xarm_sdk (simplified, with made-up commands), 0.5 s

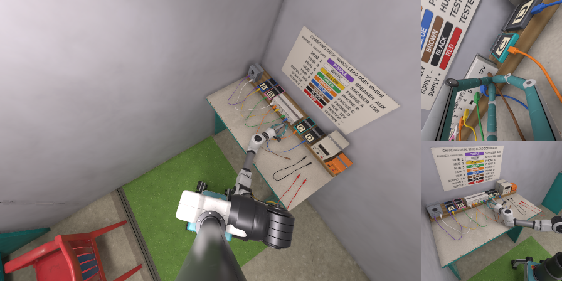R 682 -376 58, 70 -68 -20, -15 14 -98, 0, tips 0 -4 198, 6 4 200, -5 4 199. Base. Camera 28 11 1141, 35 9 -93, 24 -97 0
arm.set_servo_cartesian([682.2, -375.9, 57.9, -101.5, -0.3, -134.1])
arm.set_gripper_position(0)
arm.move_thumb(0.0, -3.8, 198.4)
arm.move_index(5.6, 4.1, 199.5)
arm.move_middle(-5.1, 3.7, 199.3)
base.move(0.0, 0.0, 0.0)

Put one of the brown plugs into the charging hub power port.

arm.set_servo_cartesian([687.9, -382.3, 58.9, -101.4, -0.2, -134.1])
arm.set_gripper_position(96)
arm.move_thumb(0.0, 11.4, 192.1)
arm.move_index(-16.4, -9.7, 188.5)
arm.move_middle(15.9, -9.2, 188.3)
base.move(-0.1, 0.1, 0.0)
